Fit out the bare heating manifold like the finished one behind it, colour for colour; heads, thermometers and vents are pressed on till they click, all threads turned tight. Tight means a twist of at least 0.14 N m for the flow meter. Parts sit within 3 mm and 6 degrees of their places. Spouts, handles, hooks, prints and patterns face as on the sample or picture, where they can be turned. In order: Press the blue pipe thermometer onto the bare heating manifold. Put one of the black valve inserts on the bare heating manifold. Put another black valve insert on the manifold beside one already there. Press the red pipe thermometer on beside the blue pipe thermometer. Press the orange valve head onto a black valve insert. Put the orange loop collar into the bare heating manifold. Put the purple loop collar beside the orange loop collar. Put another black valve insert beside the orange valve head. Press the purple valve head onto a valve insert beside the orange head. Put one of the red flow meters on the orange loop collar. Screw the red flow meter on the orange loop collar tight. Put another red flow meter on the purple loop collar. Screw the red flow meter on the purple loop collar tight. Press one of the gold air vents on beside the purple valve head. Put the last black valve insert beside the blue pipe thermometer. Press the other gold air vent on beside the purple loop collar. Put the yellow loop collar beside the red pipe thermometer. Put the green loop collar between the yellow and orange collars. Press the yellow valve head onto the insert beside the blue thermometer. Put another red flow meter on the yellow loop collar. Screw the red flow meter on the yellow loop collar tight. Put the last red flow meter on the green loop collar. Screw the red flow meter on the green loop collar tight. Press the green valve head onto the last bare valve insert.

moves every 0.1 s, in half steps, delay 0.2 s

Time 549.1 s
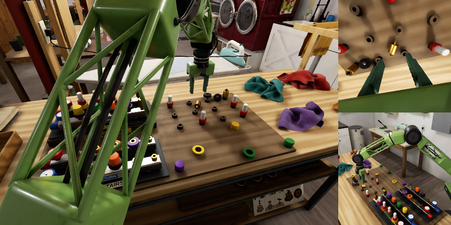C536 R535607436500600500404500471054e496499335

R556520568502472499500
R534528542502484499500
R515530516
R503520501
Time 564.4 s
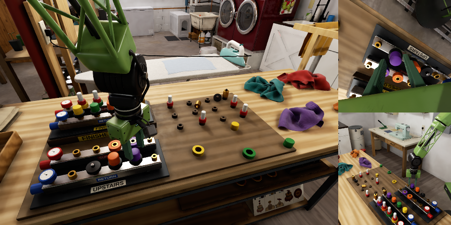C536 R477601340500600500451500413044e462448269

R581496571500494500500
R582504575500494500500
R581504573500494500500
R581504573502494499500
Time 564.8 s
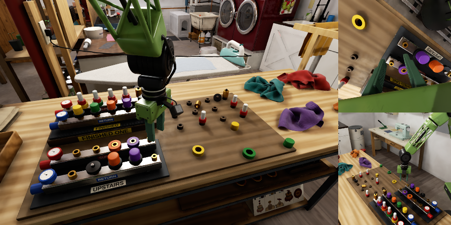C536 R492599353499600500454499411044e469451276

R581504573502494499500
R581504573502494499500
R580506575501494497500
R579504572499494498500
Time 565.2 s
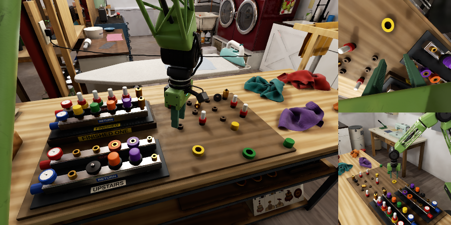C536 R509599369499600500458499409044e479458288

R579504574500494500500
R581504573502494499500
R581504573502494499500
R579504574502494499500
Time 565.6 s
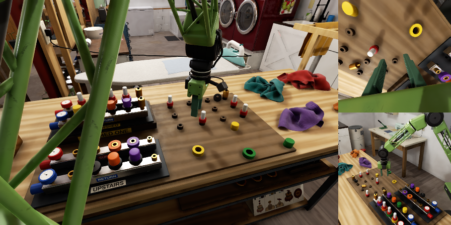C536 R527600385499600499463499407044e489467299

R581504573502494499500
R579502574502494499500
R581504573499494498500
R581506573499494498500
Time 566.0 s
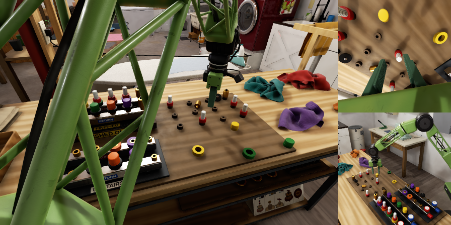C536 R544601401499600500467500406044e499478310

R579506574502494499500
R581504573502496499500
R579506572502494499500
R575514569
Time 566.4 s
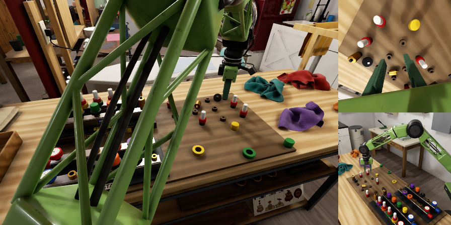C536 R562601417499600499471499404044e510492322

R568520561502496499500
R544528540
R518530518
R502522504
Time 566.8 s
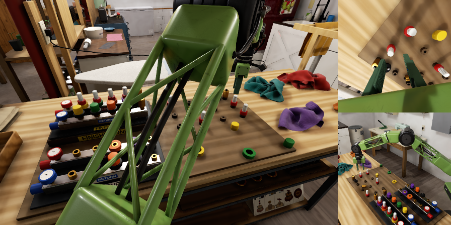C536 R577605431499600500475500403044e521510333

R500514500
R500506500
hold
hold
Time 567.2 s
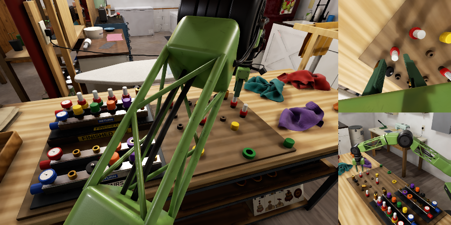C536 R578609432500600500475500403044e523515335

hold
R500520500
R499538498
R499550498497500499500
R500548500
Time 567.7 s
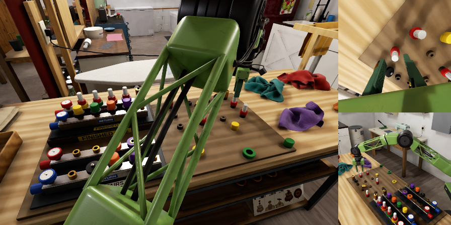C536 R578610432500600500475500403044e523515336

R501542502500500500500
R500528500
R499516498
R500512500
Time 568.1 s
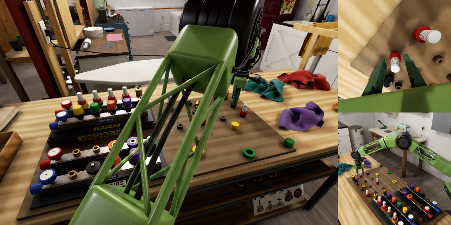C536 R578621432500600499475499403044e524519338

R500506500
R500502500
R500500500500500500475
hold
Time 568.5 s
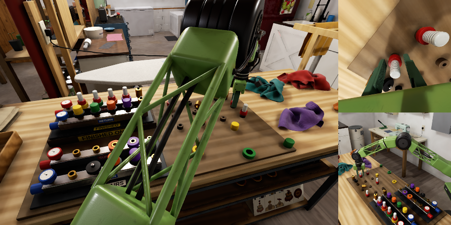C536 R578623432500600500475500403044e524519338

R500500500
hold
hold
hold
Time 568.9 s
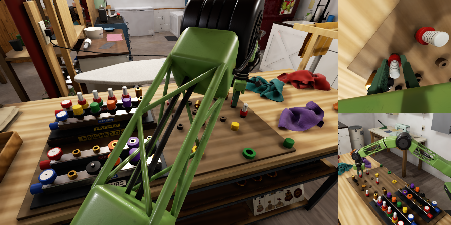C536 R578623432500600500475500403030e524519338

R500498500
R500480500
R495460498500498500500
R471444482500490500500
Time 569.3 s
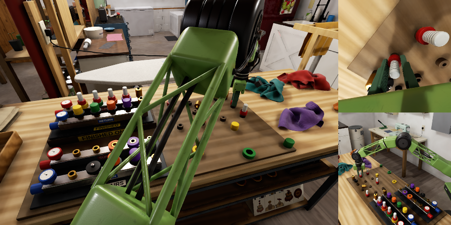C536 R578623432500600500475500403029e524519338

R444440464500482500500
R421452450500476500500
R410472444498472501500
R402486440498470501500
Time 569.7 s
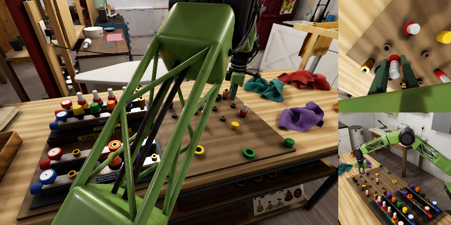C536 R568611425501600500486500401029e516504331

R402488438499470503500
R404490440499470503500
R404492440498470501500
R402492438500470500500
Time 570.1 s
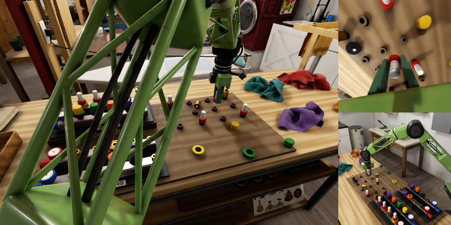C536 R547608412500600500509500400029e503488321

R402490440501470502500
R404490440499470503500
R404492440498470501500
R402492440498470501500
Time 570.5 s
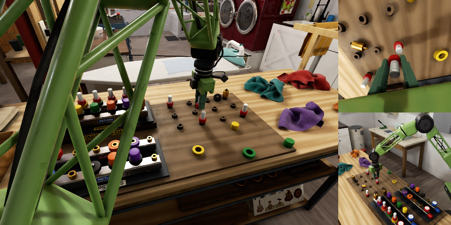C536 R528607400500600500528500404029e494478314

R402490440498470501500
R404490440498472501500
R404490440499472503500
R402492440499470503500
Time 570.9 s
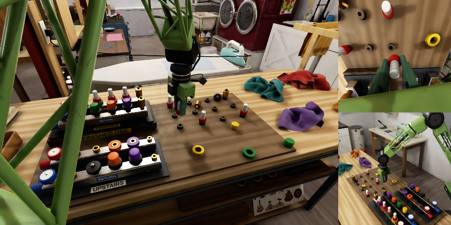C536 R507605387500600500549500413029e482468305

R402492440498470501500
R404490440500470500500
R404490440501470502500
R404492440499470503500
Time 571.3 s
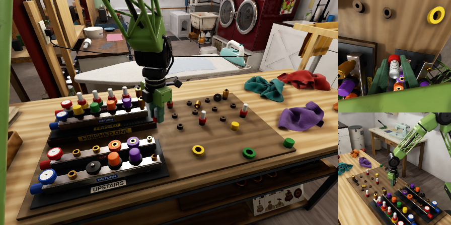C536 R486603374500600499567499426029e470460295

R402494440498470501500
R405498441498472501500
R410504444498476501500
R439522462498486501500
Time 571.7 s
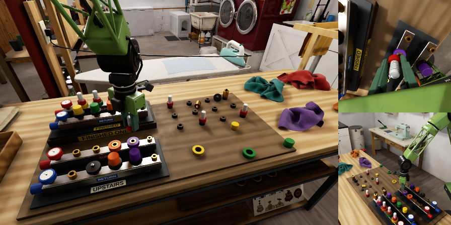C536 R465602361500600499582499443029e459454285

R468532480
R490528496
R497516499501500502500
R500508500
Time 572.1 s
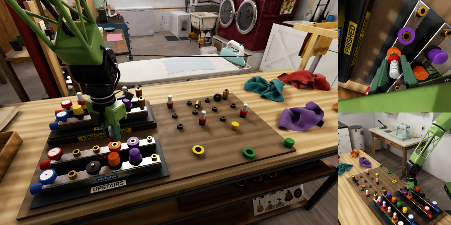C536 R454606354500600498587499451029e452453282

hold
hold
hold
R501504502
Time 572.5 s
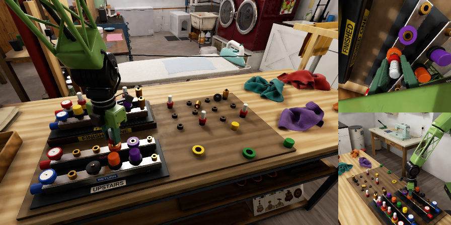C536 R454608354499600499587500451029e452453284

R502510504502500499500
R502514504
R500512500
R500508500
R499502503500506500500
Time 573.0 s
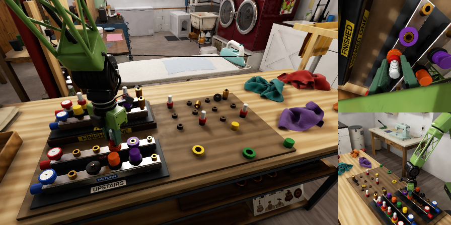C536 R454610354500600500587500451029e452454285

R499504503500534500500
R499504503500564500500
R499504503500580500500
R499504503500582500500
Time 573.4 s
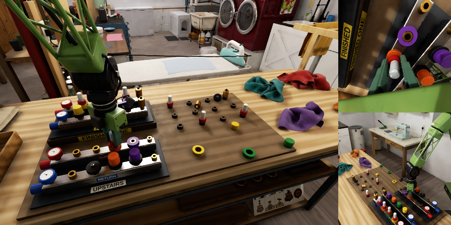C536 R454610354500600499581500442029e452454286

R499504503500582500500
R499504503500582500500
R499504503500582500500
R499504503500584500500
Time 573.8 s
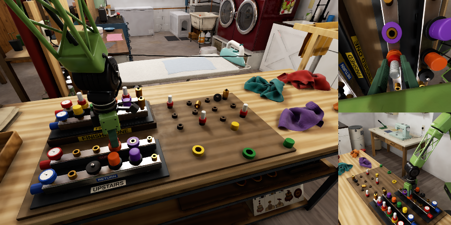C536 R454610354499600500535500406029e453454286

R499502503500584500500
R499502503499582498500
R499502503499582498500
R499502503500582500500
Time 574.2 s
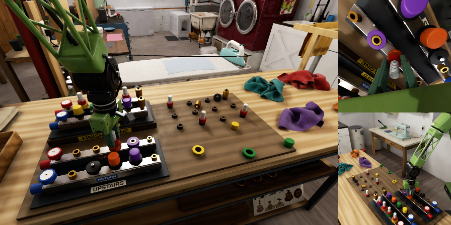C536 R454610354499600500474500403029e453454285

R499502503500582500500
R500502504500584500500
R500502504500584500500
R500502504500582500500
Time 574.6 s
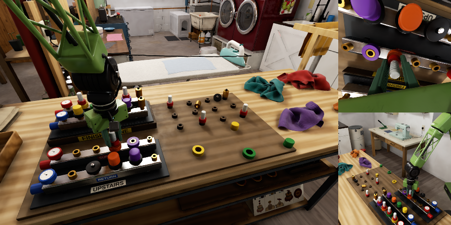C536 R454610354500600500424500435029e452454285

R500502504500582500500
R500502504500584500500
R500502504500584500500
R500502504500582500500
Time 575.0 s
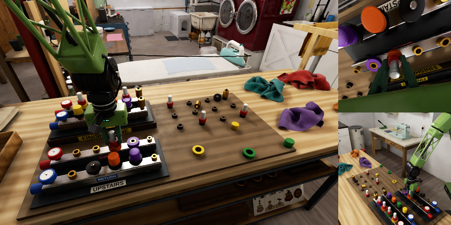C536 R454611354500600500400500490029e452454285

R502502504500582500500
R502502504500582500500
R502502504500582500500
R502502504500582500500
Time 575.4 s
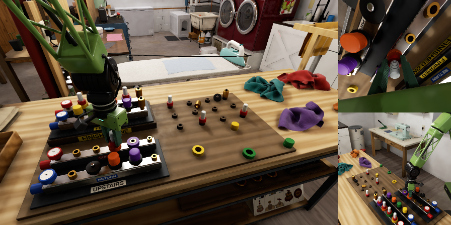C536 R454611354500600500413500549029e452454285

R501502502499584498500
R501502502499584498500
R501502502500582500500
R501502502500582500500
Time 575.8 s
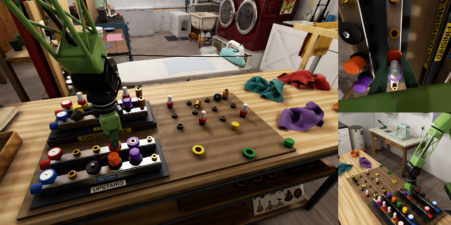C536 R454611354500600500457500590029e452454285

R501502502499584498500
R501502502499584498500
R501502502500582500500
R501502502500582500500
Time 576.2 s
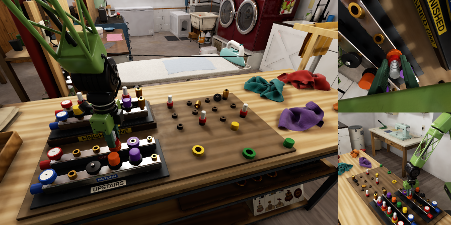C536 R454611354500600500517499599029e452454285

R501502502500582500500
R501502502500582500500
R501502502500584500500
R501502502500584500500
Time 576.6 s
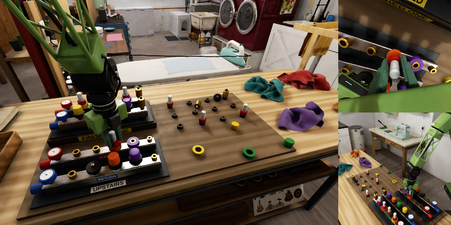C536 R454611354500600500570500571029e452454286

R501502502500562500500
R501502502500528500500
hold
hold
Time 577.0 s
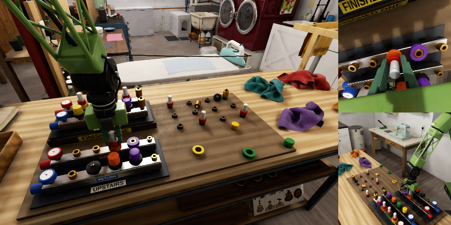C536 R454611354500600500597500524029e452454286

R500500500
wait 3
R500500500500500500510
hold
hold
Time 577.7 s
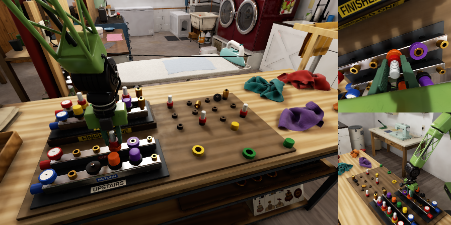C536 R454611354500600500598500521029e452454286

hold
R500500500500496500500
R500502500500470500500
R500502500498438501500
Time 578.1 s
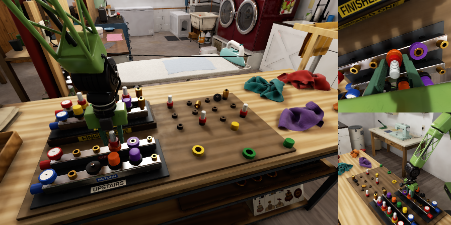C536 R454611354500600500598500521039e452454286

R498502501498422501500
R498500501500418500500
R500500500500418500500
R500500500500418500500
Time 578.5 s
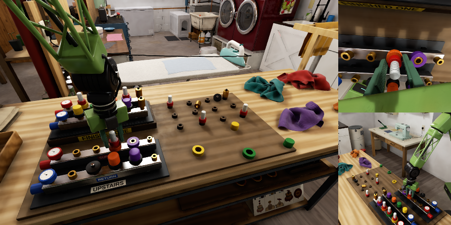C536 R454611354500600499578500562039e452455286

R501500502500418500500
R500500500500418500500
R500500500500418500500
R500500500501418502500
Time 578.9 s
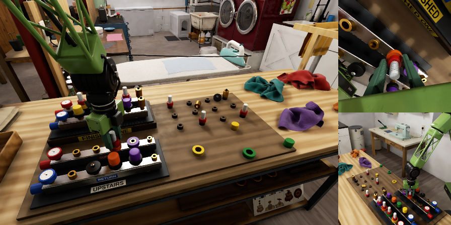C536 R454611354501600500528500596039e452454286

R500500500501418502500
R500500500500418500500
R500500500500418500500
R500500500500418500500
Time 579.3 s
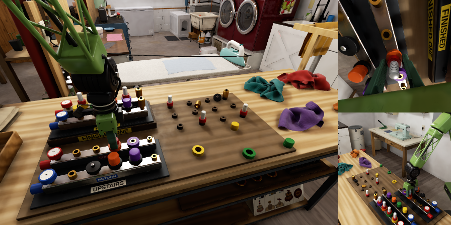C536 R454611354500600501460500592039e452454286

R500500500500418500500
R500500500500418500500
R500500500500418500500
R500500500500418500500
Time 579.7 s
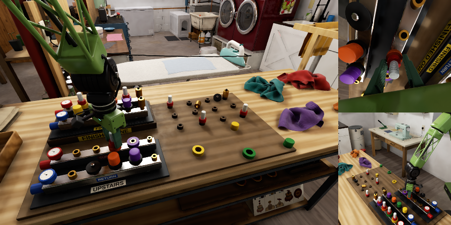C536 R454611354500600501418500558039e452454286

R500500500500418500500
R500500500500418500500
R500500500500418500500
R500500500500416500500
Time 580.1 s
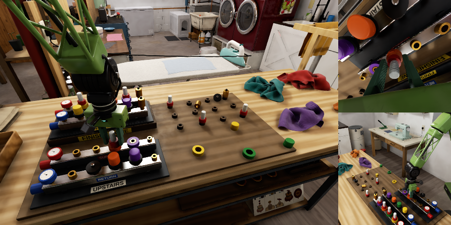C536 R454611354500600501400500500039e452454286

R500500500500416500500
R500500500500418500500
R500500500500418500500
R500500500500418500500
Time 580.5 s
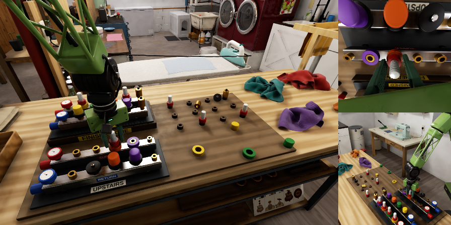C536 R454611354499600500419500442039e452454286

R499500498500418500500
R500500500500418500500
R500500500500418500500
R500500500500418500500
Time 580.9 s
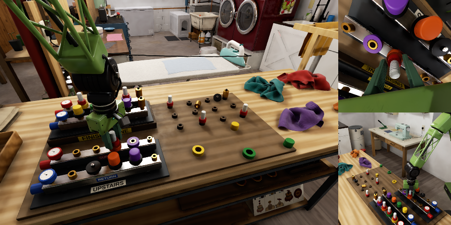C536 R454611354499600500468500405039e452454286

R500500500500418500500
R500500500500418500500
R500500500500436500500
R500500500500470500500
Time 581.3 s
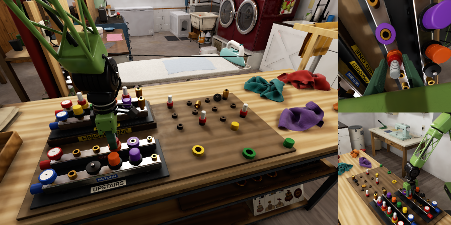C536 R454611354500600500528500404039e452454286

hold
R500500500500500500500
R500500500500500500480
hold
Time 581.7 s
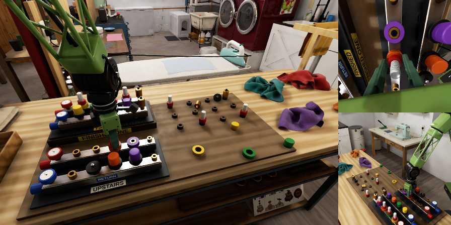C536 R454611354500600500548500412039e452455286

hold
hold
hold
hold
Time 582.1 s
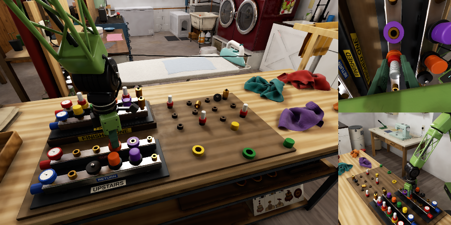C536 R454611354500600499548499412029e452455286

R499498503500518500500
R499498503500552500500
R499498503500574500500
R499498503500582500500
